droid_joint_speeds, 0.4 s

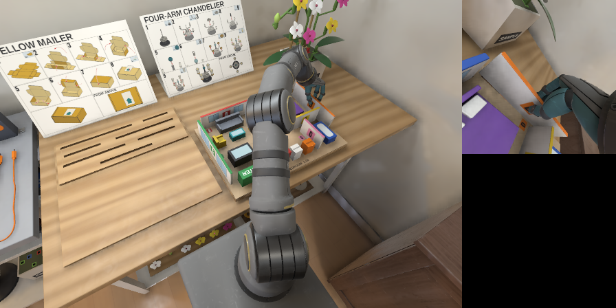R joints 23 54 -34 58 -13 56 56, 435 -455 69, -18 -4 -98, -6 -100 5, 4, tips 13 30 105, 18 46 106, 3 48 106. Torso joints 450. Base. Camera 5 123 613, 53 -28 -80, -48 -88 0

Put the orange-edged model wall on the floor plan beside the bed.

[0.00, -0.04, 0.00, -0.01, 0.00, 0.05, -0.03, 0.99, 0.000, 0.000, 0.000, 0.000, 0.000, 0.000, 0.000, 0.000, 0.000, 0.000, 0.000, 0.000, 0.000]
